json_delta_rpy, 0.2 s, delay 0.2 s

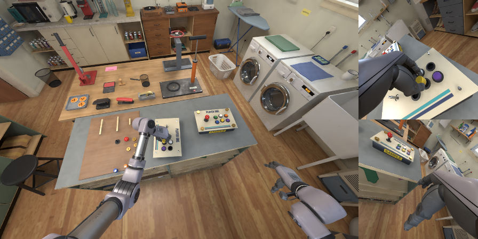R 399 -420 194, 0 0 -100, 100 0 0, 96, tips 15 -12 123, 26 105 124, 5 106 125, -16 106 122, -40 102 103. L 519 179 98, 0 0 -100, -21 98 0, 16, tips 15 -30 124, 22 -62 125, 5 -61 125, -12 -43 55, -28 -40 50. Base. Head 11 57. Camera 228 14 855, 53 11 -84, 20 -98 0

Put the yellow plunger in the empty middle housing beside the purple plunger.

{"left": {"position": {"x": 0.0, "y": 0.0, "z": -4.5}, "grip": 0.02}}
